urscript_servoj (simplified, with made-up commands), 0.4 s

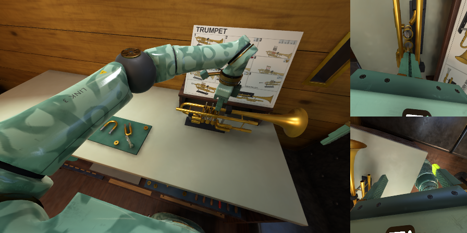R joints 90 79 -66 125 -130 133 -122, 361 -360 240, -1 0 -100, -87 -50 1, 110. L joints 101 -8 -94 52 -119 108 -81, 544 -60 176, 0 0 -100, 97 -26 0, 3. Torso joints 329. Base. Head 15 48. Camera 146 20 523, 65 17 -74, 26 -97 0
right: servoj([1.5756, 1.3778, -1.1479, 2.1823, -2.2656, 2.3292, -2.1303])
right: rq_move(0)
left: servoj([1.7628, -0.1316, -1.6342, 0.9033, -2.0856, 1.8927, -1.4105])
left: rq_move(247)
set_torso([0.329])
set_base([0.000, 0.000, 0.0000])
set_head([0.2610, 0.8387])

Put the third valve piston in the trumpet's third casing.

left: servoj([1.7606, -0.1324, -1.6352, 0.9000, -2.0855, 1.8908, -1.4118])
left: rq_move(221)
set_head([0.2580, 0.8394])
